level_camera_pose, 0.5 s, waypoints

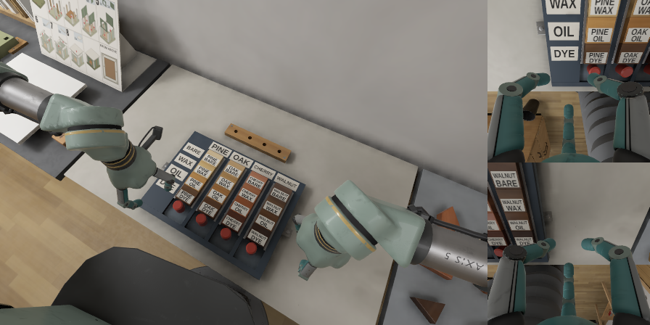R 130 539 81, 0 100 0, 51 0 -86, 47, tips 0 -32 147, 27 16 146, -27 16 146. L -234 547 224, 0 100 0, 100 0 1, 67, tips 0 41 146, 36 -21 147, -36 -21 147. Base. Camera 655, -2 88 47, 100 2 0
R533635270500600500551500414047t500500500i500500500m500500500 L441637306500600500600500501067t500500500i500500500m500500500 B500500500

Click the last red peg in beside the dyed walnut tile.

R532635270t500499499i501500500 L418630319500600500600500501067t500499500
